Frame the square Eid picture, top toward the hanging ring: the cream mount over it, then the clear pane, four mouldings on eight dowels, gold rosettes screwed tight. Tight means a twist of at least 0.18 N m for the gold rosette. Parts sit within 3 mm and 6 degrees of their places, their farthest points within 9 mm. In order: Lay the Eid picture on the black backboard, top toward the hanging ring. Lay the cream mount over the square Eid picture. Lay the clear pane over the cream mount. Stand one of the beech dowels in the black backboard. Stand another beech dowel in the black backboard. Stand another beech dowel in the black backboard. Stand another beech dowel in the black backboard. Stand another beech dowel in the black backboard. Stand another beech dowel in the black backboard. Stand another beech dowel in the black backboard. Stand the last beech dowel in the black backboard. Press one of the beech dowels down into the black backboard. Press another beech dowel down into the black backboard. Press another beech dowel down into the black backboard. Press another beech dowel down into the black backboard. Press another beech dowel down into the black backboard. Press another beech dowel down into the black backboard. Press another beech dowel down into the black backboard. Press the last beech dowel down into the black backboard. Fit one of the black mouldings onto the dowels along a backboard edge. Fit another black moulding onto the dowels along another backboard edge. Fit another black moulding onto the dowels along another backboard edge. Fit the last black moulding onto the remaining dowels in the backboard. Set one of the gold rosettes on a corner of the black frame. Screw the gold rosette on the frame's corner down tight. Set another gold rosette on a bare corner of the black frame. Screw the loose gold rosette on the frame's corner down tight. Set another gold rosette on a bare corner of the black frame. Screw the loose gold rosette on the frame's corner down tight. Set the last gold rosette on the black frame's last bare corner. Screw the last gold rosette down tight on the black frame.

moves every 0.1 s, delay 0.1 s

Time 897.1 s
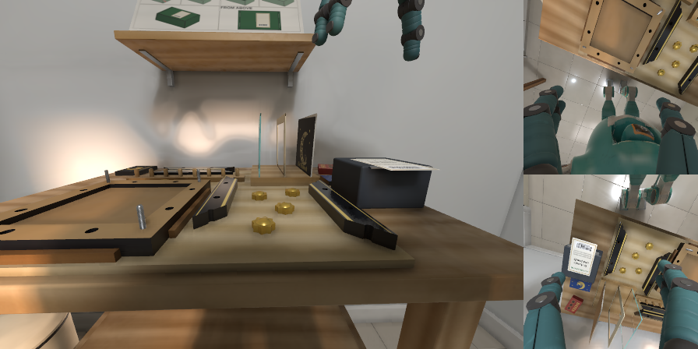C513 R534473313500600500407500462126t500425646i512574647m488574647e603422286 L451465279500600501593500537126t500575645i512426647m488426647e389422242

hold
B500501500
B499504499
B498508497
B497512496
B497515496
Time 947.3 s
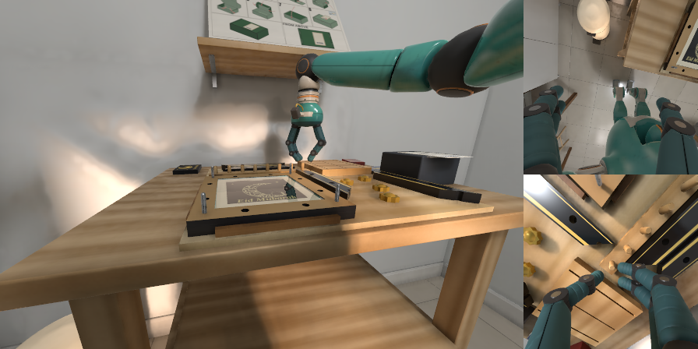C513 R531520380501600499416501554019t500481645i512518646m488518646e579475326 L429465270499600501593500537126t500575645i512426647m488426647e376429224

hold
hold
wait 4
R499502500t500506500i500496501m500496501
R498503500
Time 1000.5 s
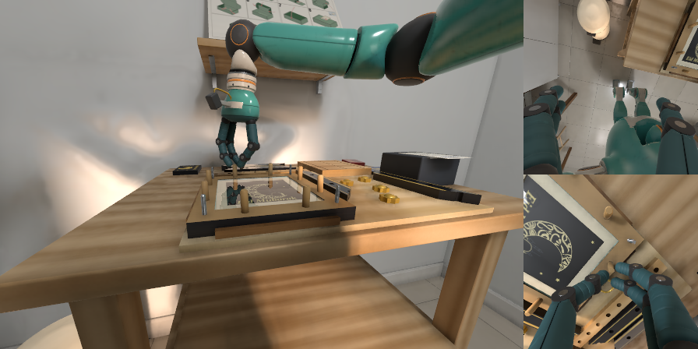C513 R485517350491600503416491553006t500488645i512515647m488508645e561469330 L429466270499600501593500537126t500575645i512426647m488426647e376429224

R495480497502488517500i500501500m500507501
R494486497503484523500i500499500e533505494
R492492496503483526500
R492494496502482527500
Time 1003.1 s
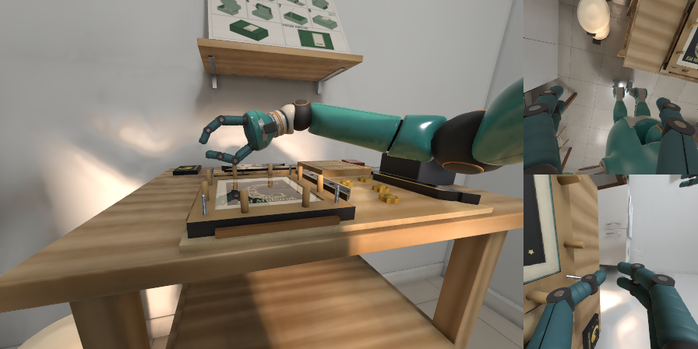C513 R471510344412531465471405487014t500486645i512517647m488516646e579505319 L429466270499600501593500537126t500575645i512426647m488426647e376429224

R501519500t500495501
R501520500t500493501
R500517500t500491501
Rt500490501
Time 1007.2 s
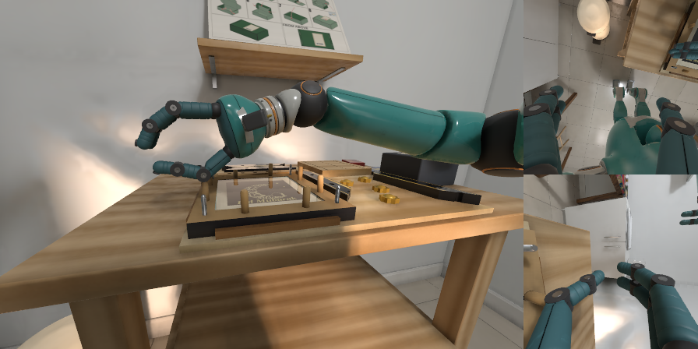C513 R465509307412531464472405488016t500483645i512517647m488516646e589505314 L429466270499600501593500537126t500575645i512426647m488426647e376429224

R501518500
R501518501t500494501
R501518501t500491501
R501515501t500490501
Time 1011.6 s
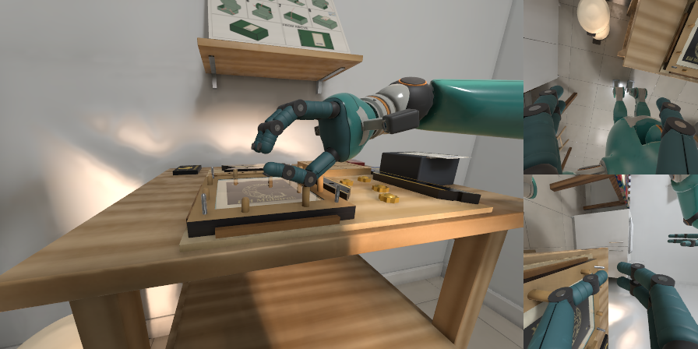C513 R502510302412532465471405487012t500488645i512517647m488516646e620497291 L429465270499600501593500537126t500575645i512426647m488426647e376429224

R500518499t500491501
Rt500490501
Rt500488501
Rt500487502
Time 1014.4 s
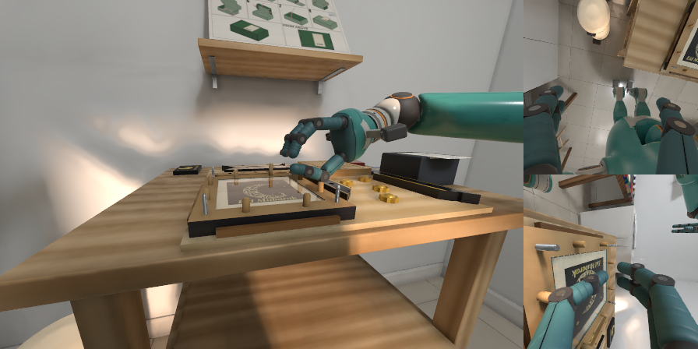C513 R512513318413534465469406486012t500488644i512517647m488516646e620498291 L429465270500600501593500537126t500575645i512426647m488426647e376429224

R499494502t500485502
R497485512t500488501
R494478525t500495500
R491485537t500507499e479501525
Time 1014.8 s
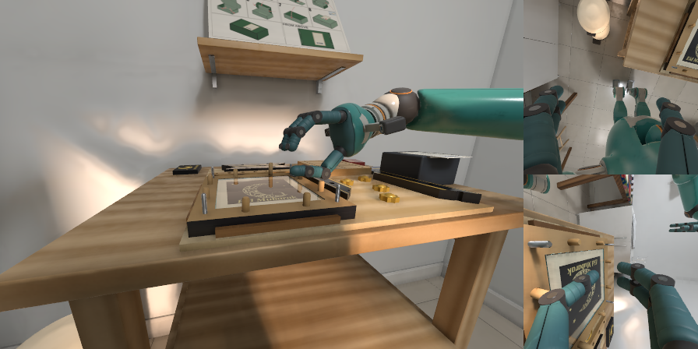C513 R511509320412533465469406488027t500473646i512517647m488516646e619497292 L429465270499600501593500537126t500575645i512426647m488426647e376429224

R490495543t500510499e474503528
R492502535
R496505521t500505500
R499506509
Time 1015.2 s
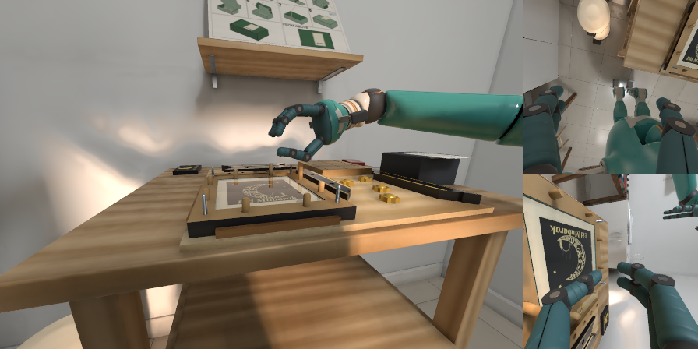C513 R507506335412531464471405489019t500480645i512517647m488516646e609499302 L429466270499600501593500537126t500575645i512426647m488426647e376429224

R499508503
R500511501
R501512500
R502514499
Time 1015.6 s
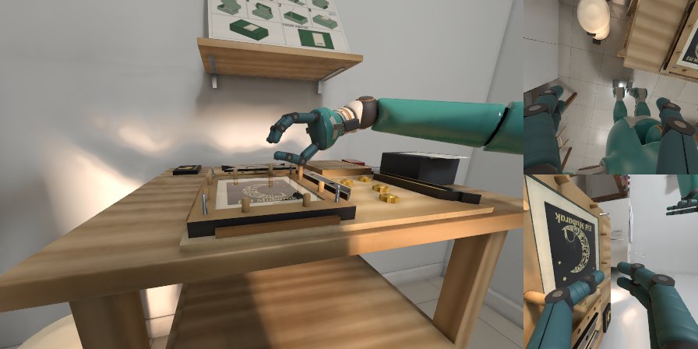C513 R507509338412531464471405488016t500483646i512517647m488516646e607501303 L429465270499600501593500537126t500575645i512426647m488426647e376429224

R502517500t500497500
R501518500t500494500
R501518500t500492501
Rt500490501
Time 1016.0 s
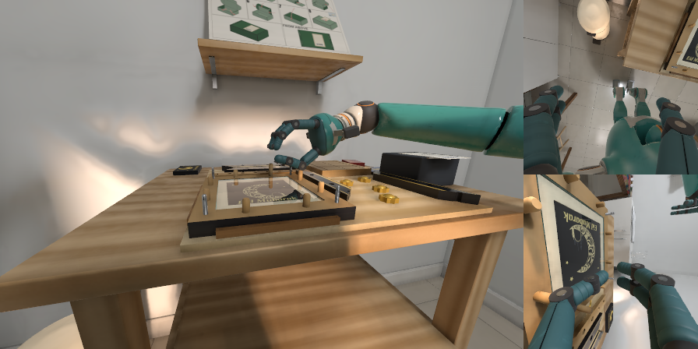C513 R507512338412533465470406487011t500489644i512517647m488516646e607502303 L429466270500600501593500537126t500575645i512426647m488426647e376429224

R501512500t500489502
R501512500t500488502
Rt500487502
R501511500t500486502
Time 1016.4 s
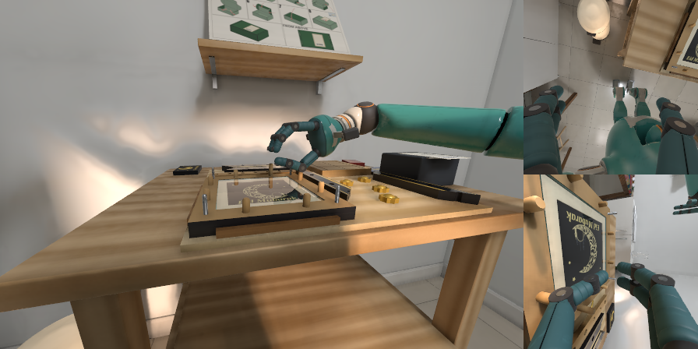C513 R507513338413534465469406487012t500488645i512517647m488516646e607502303 L429466270500600501593500537126t500575645i512426647m488426647e376429224

R501504500t500485502
R499495501e500499501
R491485506t500488501e493496508
R481478512
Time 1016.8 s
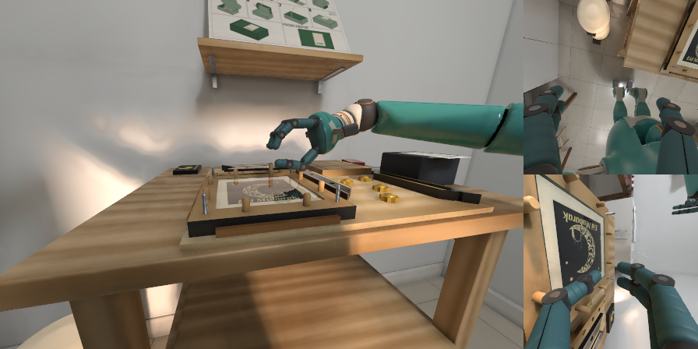C513 R507511338413534465469406488024t500476646i512517647m488516646e607501303 L429465270500600501593500537126t500575645i512426647m488426647e376429224

R470483518t500505499
R465496522t500509499
R473502518t500509499
R485505510
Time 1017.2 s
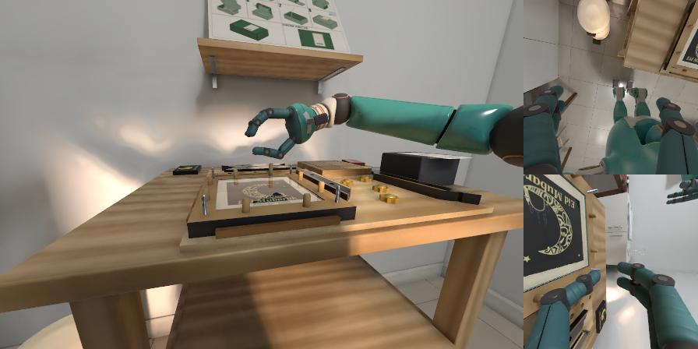C513 R494506346412532464471405488021t500479646i512517647m488516646e596501312 L429466270499600501593500537126t500575645i512426647m488426647e376429224

R494507504
R498508501
R500510500
R501512500
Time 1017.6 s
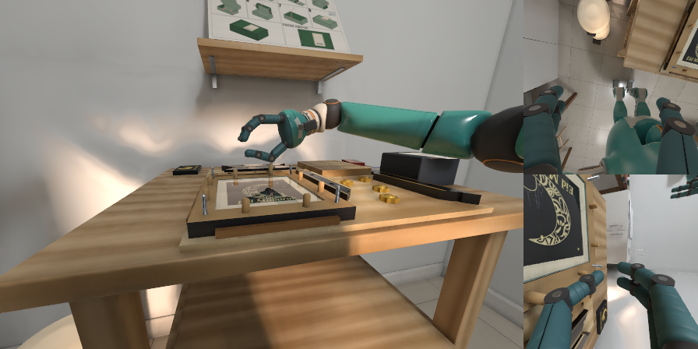C513 R491509348412531464471405488017t500482645i512517647m488516646e591503314 L429466270499600501593500537126t500575645i512426647m488426647e376429224

R502515500
R502518500
R502520500t500495501
R501520500t500493501e502507496
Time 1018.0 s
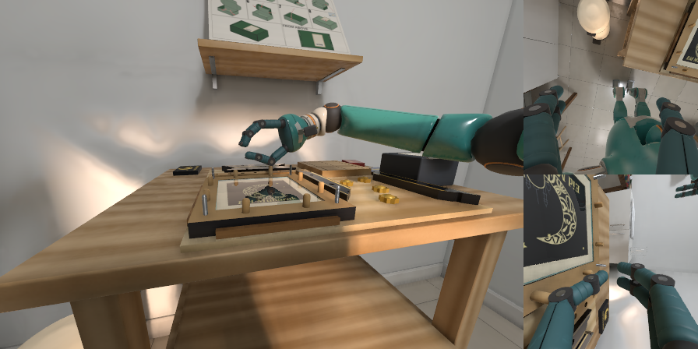C513 R492512349412533465470405487012t500488644i512517647m488516646e591504314 L429466270499600501593500537126t500575645i512426647m488426647e376429224

R501516499t500491501
Rt500490501
Rt500489502
Rt500488502
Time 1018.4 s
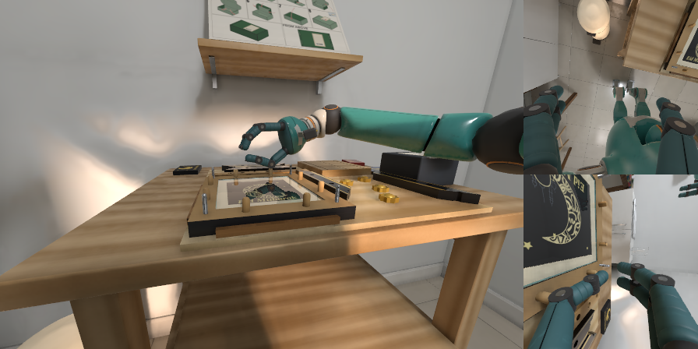C513 R492513349412534465469406486012t500488644i512517647m488516646e592504314 L429465270500600501593500537126t500575645i512426647m488426647e376429224

R502511500t500484502i500502500m500503501
R501504500t500474500i500511499m500512500
R501495500498501500500t500470499i500512499m500513500
R506488499499503493500t500473498i500510500
R511483497500506485500t500482498
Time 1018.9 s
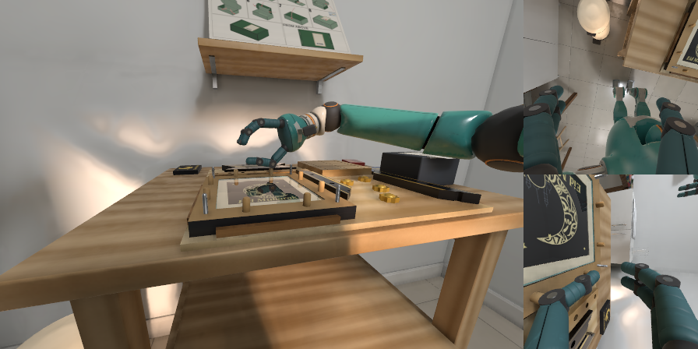C513 R491511348413535465468406487037t500470646i512524646m488524647e592502314 L429465270500600501593500537126t500575645i512426647m488426647e376429224

R514483495503509476500t500502500
R517491494504511469500t500512501
R519496494504512466500t500514501
R519497495504513466500
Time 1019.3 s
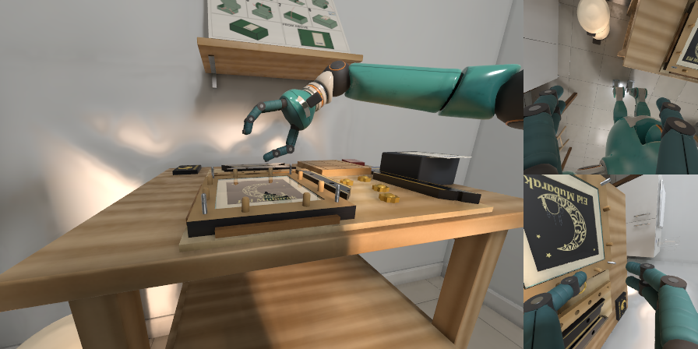C513 R498506347426564477437423490052t500460645i512529647m488529646e598485316 L429465270499600501593500537126t500575645i512426647m488426647e376429224

R519497495504513466500t500505500
R519498495504512465500
R522500496504511464500
R528502498505508466500
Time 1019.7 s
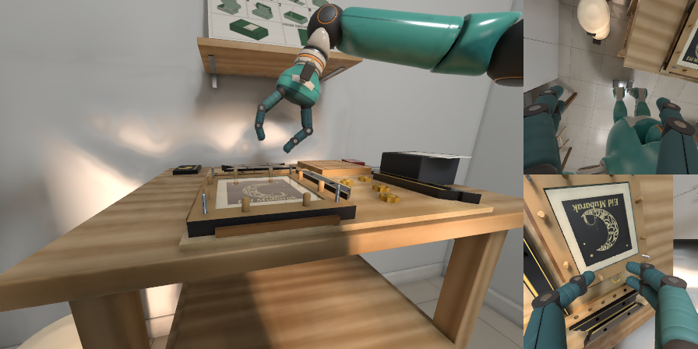C513 R507505345465593493406465501043t500469645i512529647m488529646e593471320 L429465270499600501593500537126t500575645i512426647m488426647e376429224

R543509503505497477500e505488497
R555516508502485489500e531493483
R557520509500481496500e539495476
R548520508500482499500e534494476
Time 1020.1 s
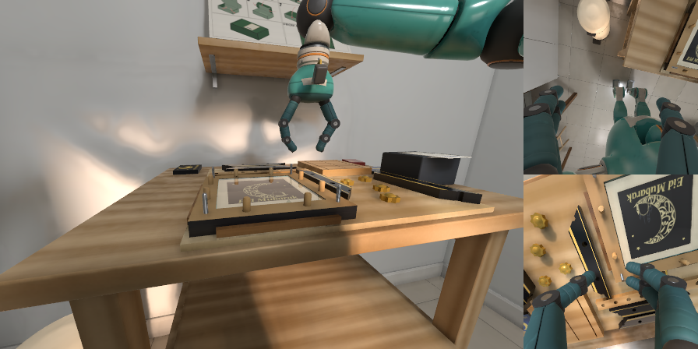C513 R526509346499600500400499496043t500469645i512529647m488529646e594466319 L429465270500600501593500537126t500575645i512426647m488426647e376429224

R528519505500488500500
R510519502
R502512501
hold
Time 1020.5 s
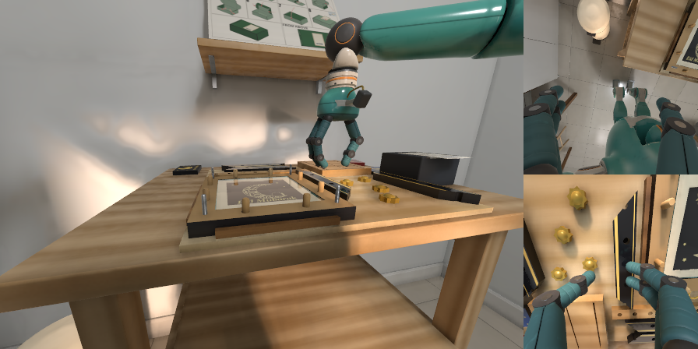C513 R540518349500600499402500478043t500469645i512529647m488529646e604465312 L429466270499600501593500537126t500575645i512426647m488426647e376429224

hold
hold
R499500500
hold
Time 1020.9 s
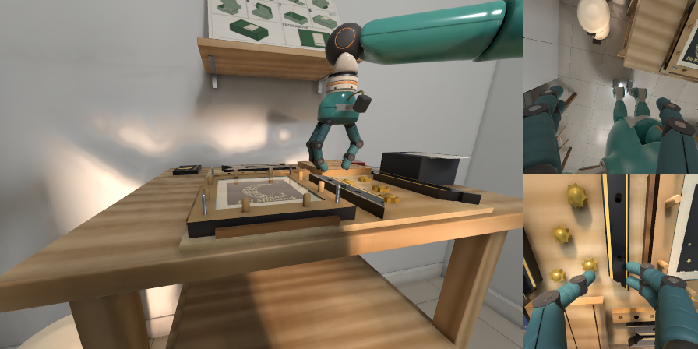C513 R540519349500600500402500478043t500469645i512529647m488529646e604466312 L429466270499600501593500537126t500575645i512426647m488426647e376429224

hold
hold
R498501495
R495501490
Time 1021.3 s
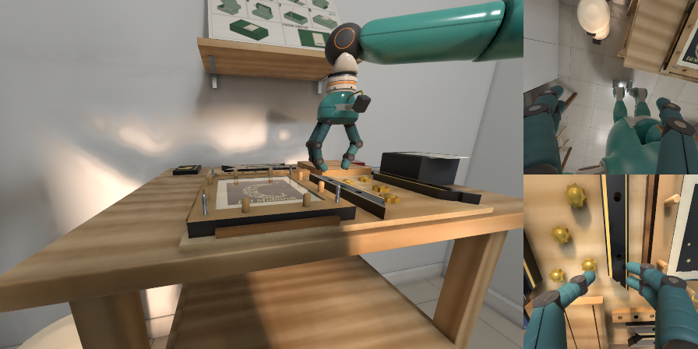C513 R539519348500600500402500479043t500469645i512529647m488529646e604466312 L429466270499600501593500537126t500575645i512426647m488426647e376429224

R494500488
R495500490500499500500
R497500494
R499501498500500500500
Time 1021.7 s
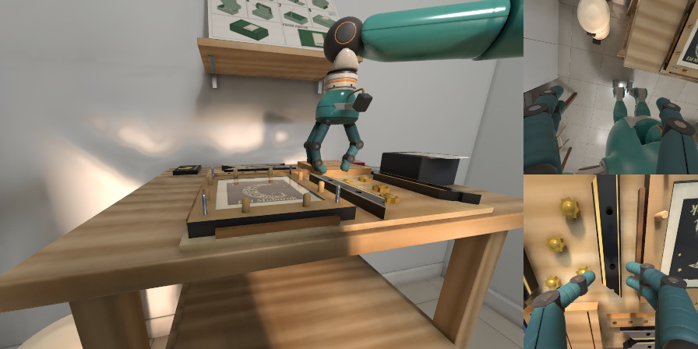C513 R537519344500600500403500478043t500469645i512529647m488529646e604466312 L429466270499600501593500537126t500575645i512426647m488426647e376429224

hold
hold
hold
R501499496
R502499492
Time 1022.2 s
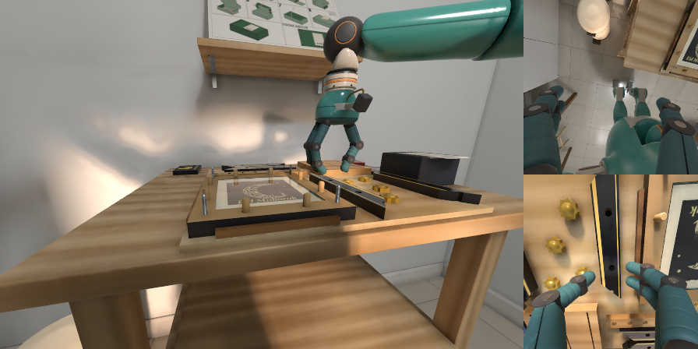C513 R537519344500600500402500478043t500469645i512529647m488529646e604466312 L429466270499600501593500537126t500575645i512426647m488426647e376429224

R503499490
R503500491
R502500494
hold
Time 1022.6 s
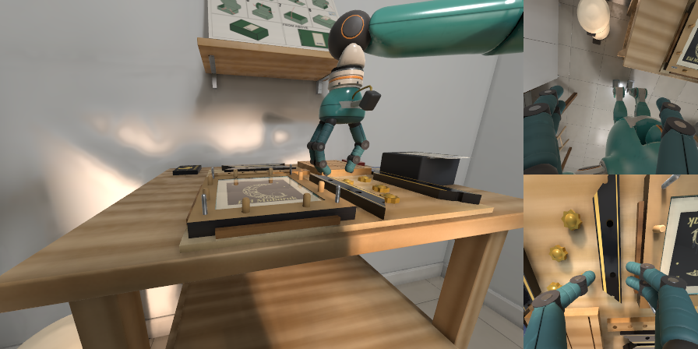C513 R538519340500600500402500478043t500469645i512529647m488529646e606464310 L429466270499600501593500537126t500575645i512426647m488426647e376429224

hold
hold
hold
R501500495
R502500489
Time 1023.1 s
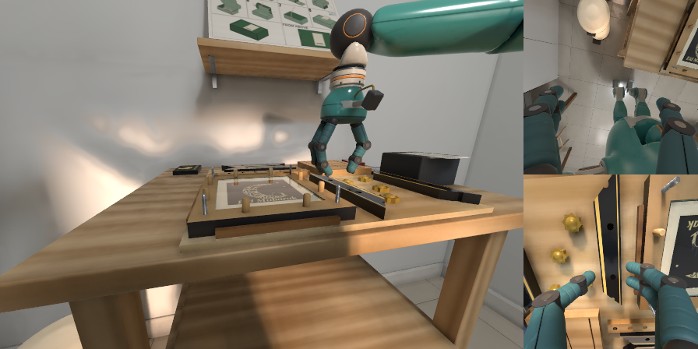C513 R538519339500600500402500478043t500469645i512529647m488529646e607464310 L429466270499600501593500537126t500575645i512426647m488426647e376429224

R503500486
R502500487
R501500492
hold
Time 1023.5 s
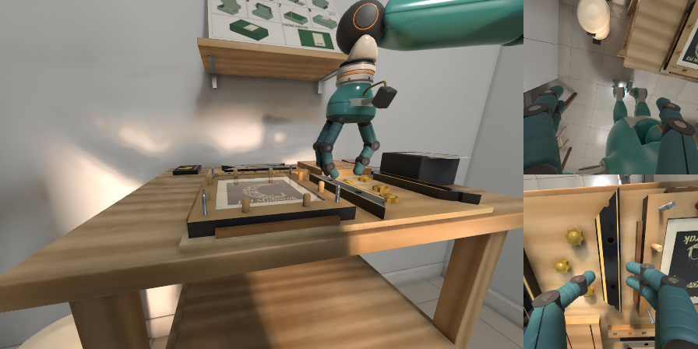C513 R539519334500600500402500478043t500469645i512529647m488529646e609462308 L429466270499600501593500537126t500575645i512426647m488426647e376429224

hold
hold
hold
R500508501
R500516502
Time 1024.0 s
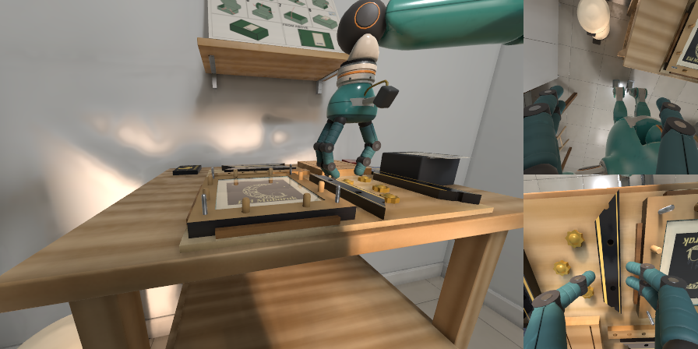C513 R539519333500600500402500478043t500469645i512529647m488529646e609462307 L429466270499600501593500537126t500575645i512426647m488426647e376429224

R501518501
R500516501
R500510500
hold
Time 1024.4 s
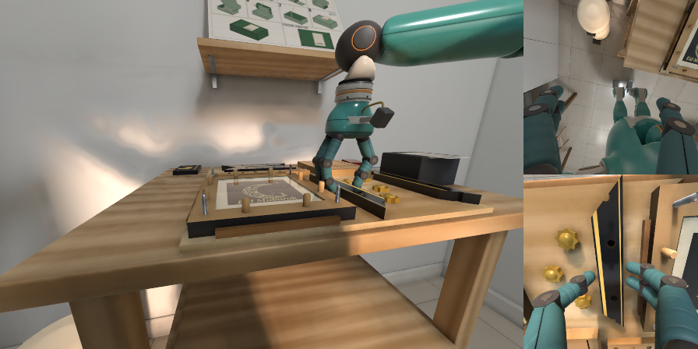C513 R539526334500600499403500478043t500469645i512529647m488529646e609465308 L429466270499600501593500537126t500575645i512426647m488426647e376429224

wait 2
Rt500504500i500495500m500495500
hold
Rt500504500i500495500
Rt500504500i500494500m500495500
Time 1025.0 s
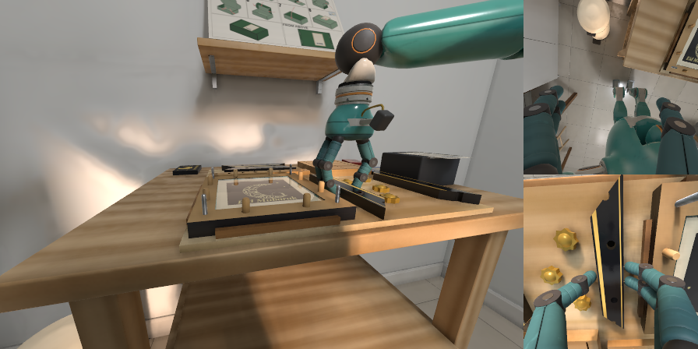C513 R539527334500600500402500478037t500472645i512526647m488526646e609465308 L429466270499600501593500537126t500575645i512426647m488426647e376429224

Rt500504500i500494500m500495500
Rt500506499i500495499m500496499
Rt500520492i500484494m500485495
Rt500533484i500474489m500475490
R500496500t500537480i500471487m500472488
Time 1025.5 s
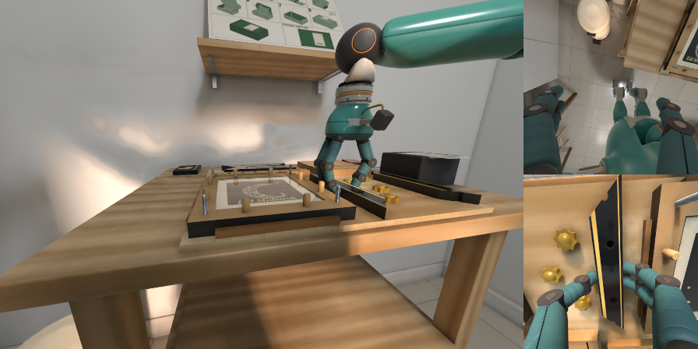C513 R539527334500600500402500478030t500475645i512522647m488523646e609465308 L429466270499600501593500537126t500575645i512426647m488426647e376429224

R500489500i500470487m500471488
R499478500
R498468500t500535482
R485469498m500470487
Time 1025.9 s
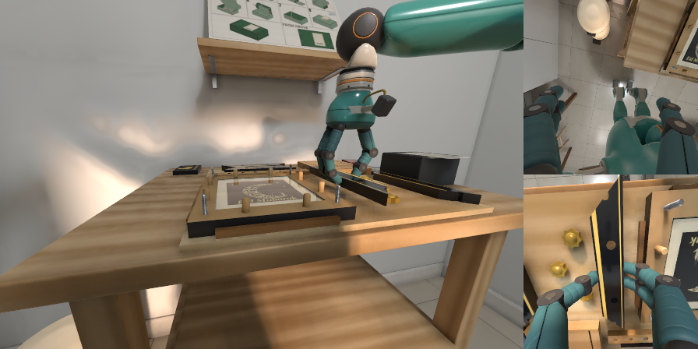C513 R539520334500600500402500478029t500477644i512523647m488523646e609463307 L429466270499600501593500537126t500575645i512426647m488426647e376429224

R464480494e471508526
R448491491e455515535
R441497490e445518536
R439500489e442513531
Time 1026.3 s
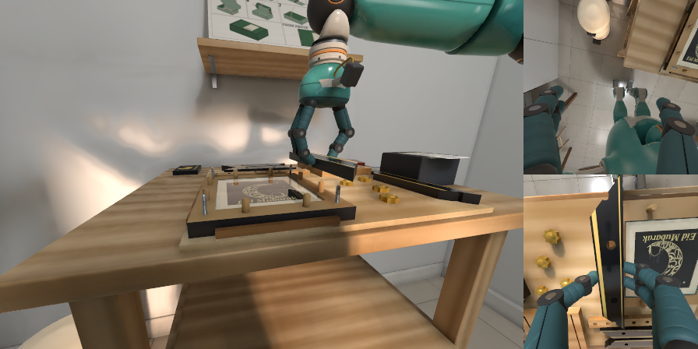C513 R522512331500600500402500478029t500476644i512523647m488523646e598466317 L429466270499600501593500537126t500575645i512426647m488426647e376429224

R439500489e440503525
R440499489500501500500e440497519
R440500489e441496513
R444500490e445489507
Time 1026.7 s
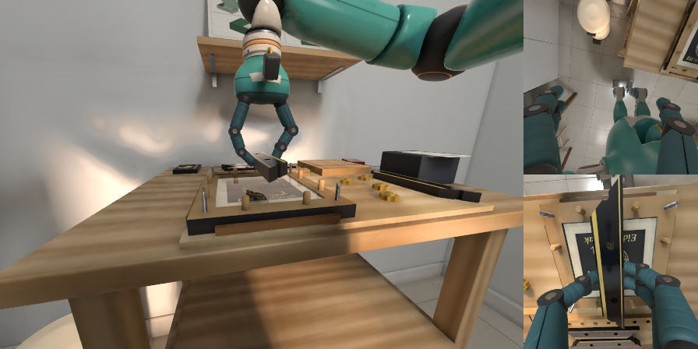C513 R496512326501600499402501479029t500476644i512523647m488523646e572468328 L429465270499600501593500537126t500575645i512426647m488426647e376429224

R451501492e453489503
R464502494e465498501
R478503496e479503500
R490504498
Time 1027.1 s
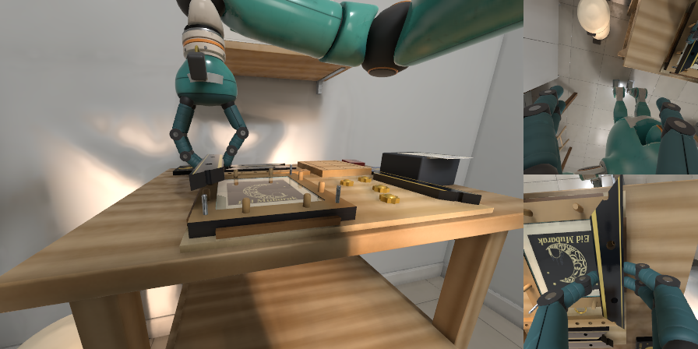C513 R477513323501600499402501479029t500476644i512523647m488523646e551466330 L429466270499600501593500537126t500575645i512426647m488426647e376429224

R497502499
hold
R500500500
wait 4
R500503501
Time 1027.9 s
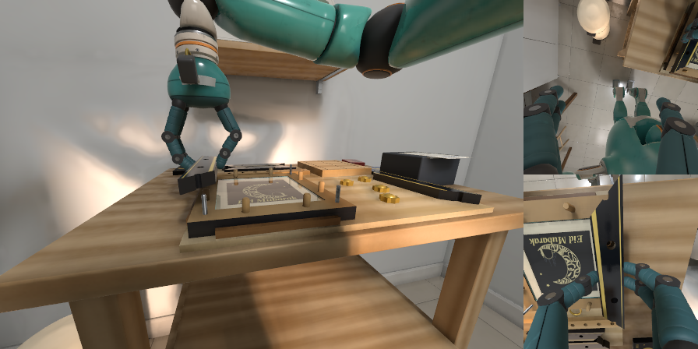C513 R475514323500600500402500479029t500476644i512523647m488523646e548466330 L429466270499600501593500537126t500575645i512426647m488426647e376429224

R500506501
R501507501
R502506501500499500500
R502506501
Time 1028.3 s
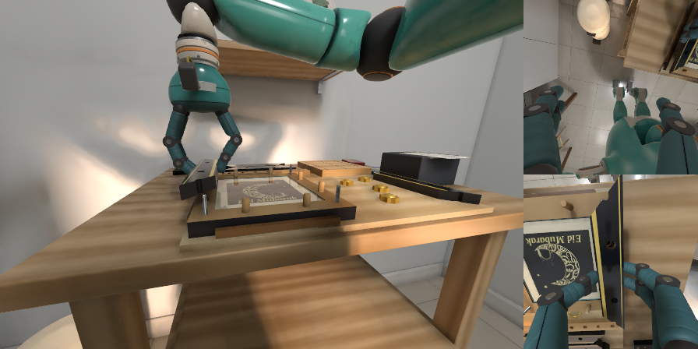C513 R475516323500600500402500479029t500476644i512523647m488523646e549468330 L429466270499600501593500537126t500575645i512426647m488426647e376429224

R502505501
R501505500
R500505500
R500504500
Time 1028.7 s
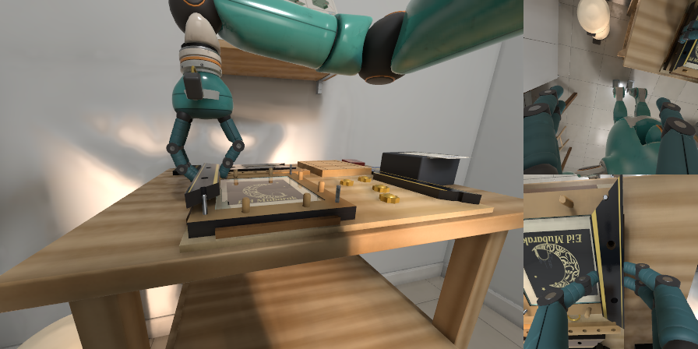C513 R476518323500600500402500478029t500476644i512523647m488523646e549469330 L429466270499600501593500537126t500575645i512426647m488426647e376429224

hold
hold
R500505501i500469486
R500508501
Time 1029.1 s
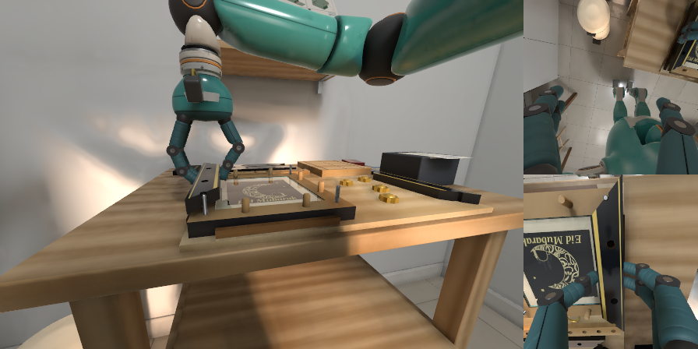C513 R476519323500600500402500478029t500476644i512523647m488523646e549469330 L429466270499600501593500537126t500575645i512426647m488426647e376429224

R500510501
R499513501
R499515501
R500516501
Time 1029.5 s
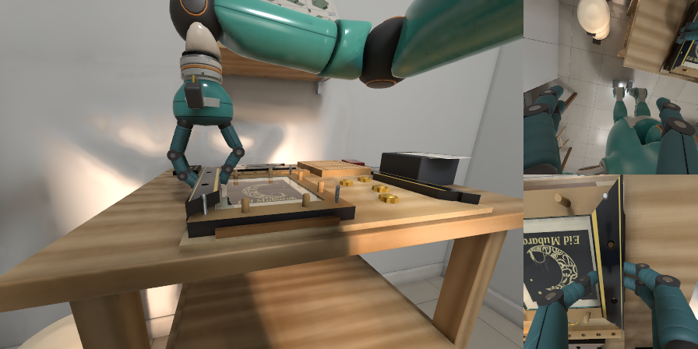C513 R476521323500600500402500478029t500476644i512522646m488522646e550470331 L429466270499600501593500537126t500575645i512426647m488426647e376429224

R500517501
R500516501
R500516501i500471488m500472489
hold
